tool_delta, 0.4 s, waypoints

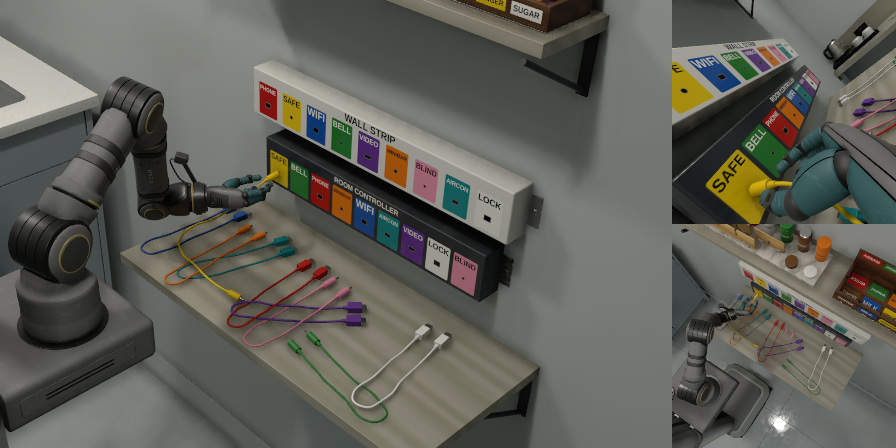R -115 1005 1664, 71 -4 70, 70 4 -71, 12, tips 12 23 104, 13 57 105, 6 37 62. Base. Camera 1139, 2 55 83, 100 -3 0

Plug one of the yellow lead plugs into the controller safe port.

R497501502500500500492t500507500i500495500m500500500 B500501500
